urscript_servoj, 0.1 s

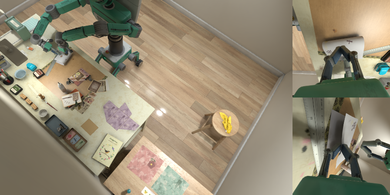R joints 78 30 105 62 -46 -82 -172, 590 -126 791, -29 80 -53, -18 50 85, 2. L joints 126 -11 43 65 -28 -64 -24, 559 -49 838, 3 -8 -100, 94 33 0, 0. Torso joints 111. Base. Camera 956 1031 2294, -35 -18 -92, -63 77 9
servoj([1.3604, 0.5202, 1.8305, 1.0906, -0.8074, -1.4372, -3.0002]) # right
rq_move(250) # right
servoj([2.2050, -0.1886, 0.7536, 1.1403, -0.4910, -1.1187, -0.4168]) # left
rq_move(255) # left
set_torso([0.111])
set_base([0.000, 0.000, 0.0000])

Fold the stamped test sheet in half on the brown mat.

servoj([1.3339, 0.5275, 1.8379, 1.1045, -0.8179, -1.4136, -3.0046]) # right
rq_move(255) # right
servoj([2.1641, -0.1986, 0.7400, 1.1416, -0.5073, -1.0818, -0.4414]) # left
set_base([0.000, 0.000, 0.0004])
